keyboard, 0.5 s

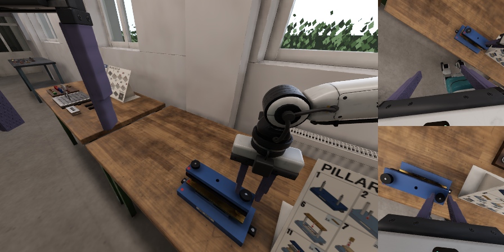R 164 360 217, 0 100 0, 90 0 -44, 41. L -183 98 165, 0 100 0, 100 0 2, 128. Base. Camera 527, 0 55 84, 100 0 0

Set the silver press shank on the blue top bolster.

R> d65 r9 w57 q2 x3
